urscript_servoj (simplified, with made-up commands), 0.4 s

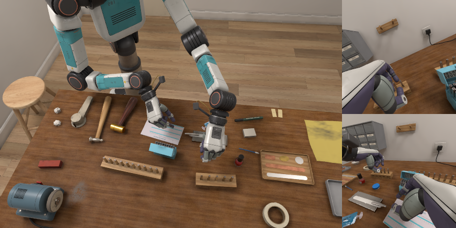R joints 1 14 -30 119 -22 -67 97, 476 -67 87, 48 47 -74, 70 -71 0, 2, tips 15 33 122, 16 63 122, 6 36 87, -9 31 78, -18 32 71. L joints 51 2 -35 50 61 -48 -24, 671 -73 103, 1 -37 -93, -75 61 -25, 2, tips 17 -33 104, 18 -63 104, 7 -36 86, -8 -31 78, -18 -32 70. Torso joints 433. Camera 902 -345 896, -47 31 -83, 60 80 -5
right: servoj([0.0087, 0.2449, -0.5320, 2.0741, -0.3846, -1.1701, 1.6873])
right: rq_move(249)
right: set_thumb([0.015, 0.033, 0.122])
right: set_index([0.016, 0.063, 0.122])
right: set_middle([0.006, 0.036, 0.087])
right: set_ring([-0.009, 0.031, 0.078])
right: set_little([-0.018, 0.032, 0.071])
left: servoj([0.8860, 0.0430, -0.6177, 0.8781, 1.0679, -0.8309, -0.4222])
left: rq_move(249)
left: set_thumb([0.017, -0.033, 0.104])
left: set_index([0.018, -0.063, 0.104])
left: set_middle([0.007, -0.036, 0.086])
left: set_ring([-0.008, -0.031, 0.078])
left: set_little([-0.018, -0.032, 0.070])
set_torso([0.433])

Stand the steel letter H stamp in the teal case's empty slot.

right: servoj([0.0669, 0.2179, -0.5764, 1.9184, -0.4220, -1.0969, 1.7604])
right: rq_move(248)
right: set_thumb([0.015, 0.032, 0.122])
right: set_index([0.016, 0.064, 0.122])
right: set_ring([-0.009, 0.031, 0.079])
left: servoj([0.8876, 0.0385, -0.6183, 0.8701, 1.0685, -0.8282, -0.4258])
left: rq_move(248)
left: set_thumb([0.017, -0.032, 0.104])
left: set_little([-0.018, -0.032, 0.071])
